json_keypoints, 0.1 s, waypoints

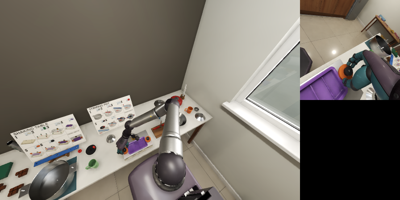R 373 167 112, -2 0 -100, -43 90 1, 39, tips 15 20 124, 24 73 126, 6 74 125, -10 42 60, -22 40 54. Base. Camera 14 115 989, 63 -32 -71, -46 -89 0
{"arm": {"points": [375.8, 166.1, 232.1, 385.6, 140.0, 111.7, 360.4, 193.2, 112.5], "thumb": [15.1, 19.8, 124.3], "index": [23.7, 73.4, 125.9], "middle": [5.9, 74.1, 125.3], "ring": [-10.1, 41.7, 60.0], "little": [-21.9, 40.0, 54.4]}, "base": [0.0, 0.0, 0.000]}

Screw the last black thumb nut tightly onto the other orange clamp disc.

{"arm": {"points": [376.3, 168.7, 233.0, 397.8, 153.3, 112.4, 347.3, 182.1, 113.8], "thumb": [15.3, 20.3, 124.4], "index": [23.4, 73.0, 125.8], "middle": [6.0, 73.2, 125.2], "ring": [-10.1, 40.7, 65.2], "little": [-20.8, 38.8, 58.0]}, "base": [0.3, 0.2, 0.000]}
